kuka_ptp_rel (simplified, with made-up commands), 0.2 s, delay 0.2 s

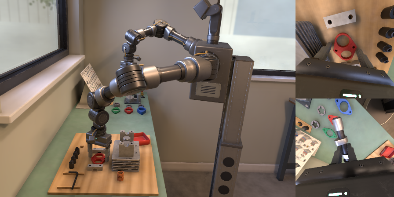R joints 114 22 -118 91 -71 21 -87, 571 -203 1126, 0 0 -100, -90 43 0, 18. L joints 87 49 -121 87 -57 0 30, 511 428 891, 0 0 -100, 99 -16 0, 80. Torso joints 848. Base. Camera 80 1431 1533, 20 -93 -30, -97 -22 6

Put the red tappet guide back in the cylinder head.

R: PTP_REL {A1 -0.03, A2 -0.06, A3 -0.02, A4 -0.11, A5 0.00, A6 0.03, A7 -0.06}
R: GRIP(7.8)
L: PTP_REL {A1 -0.10, A2 -0.07, A3 0.01, A4 -0.11, A5 0.06, A6 0.01, A7 -0.03}
